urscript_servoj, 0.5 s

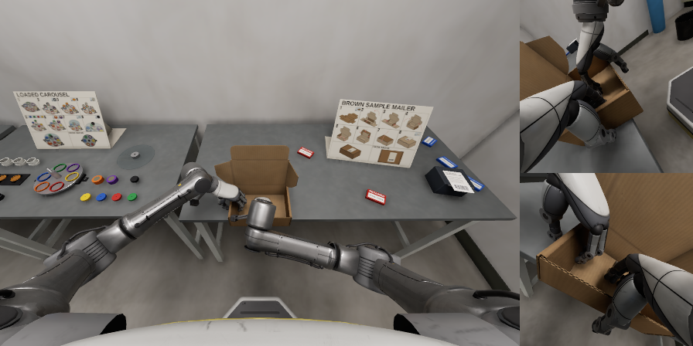R joints 25 17 -68 108 -3 -94 79, 471 4 23, -9 0 -100, 99 -7 -9, 82, tips 11 2 134, 25 100 135, 7 100 135, -11 101 131. L joints 25 36 -42 106 67 -68 -40, 518 117 29, 0 0 -100, -3 100 0, 34, tips 15 -30 134, 25 -80 135, 6 -81 136, -11 -80 132. Torso joints 827. Base. Head 0 50. Camera 127 0 722, 64 0 -77, 0 -100 0
servoj([0.4280, 0.2933, -1.1878, 1.8816, -0.0466, -1.6394, 1.3782]) # right
rq_move(53) # right
set_thumb([0.011, 0.002, 0.134]) # right
set_index([0.025, 0.100, 0.135]) # right
set_middle([0.007, 0.100, 0.135]) # right
set_ring([-0.011, 0.101, 0.131]) # right
servoj([0.4373, 0.6303, -0.7347, 1.8510, 1.1673, -1.1840, -0.6997]) # left
rq_move(170) # left
set_thumb([0.015, -0.030, 0.134]) # left
set_index([0.025, -0.080, 0.135]) # left
set_middle([0.006, -0.081, 0.136]) # left
set_ring([-0.011, -0.080, 0.132]) # left
set_torso([0.827])
set_base([0.000, 0.000, 0.0000])
set_head([0.0004, 0.8717])

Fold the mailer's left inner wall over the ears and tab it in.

servoj([0.4256, 0.2960, -1.1716, 1.8605, 0.0037, -1.6159, 1.3651]) # right
rq_move(33) # right
set_index([0.026, 0.100, 0.135]) # right
set_middle([0.009, 0.116, 0.136]) # right
set_ring([-0.011, 0.100, 0.131]) # right
servoj([0.4299, 0.6439, -0.7154, 1.8500, 1.1958, -1.1758, -0.7171]) # left
rq_move(182) # left
set_thumb([0.015, -0.034, 0.134]) # left
set_index([0.025, -0.079, 0.135]) # left
set_middle([0.006, -0.080, 0.135]) # left
set_ring([-0.011, -0.079, 0.131]) # left
set_torso([0.826])
set_base([0.000, 0.000, 0.0003])
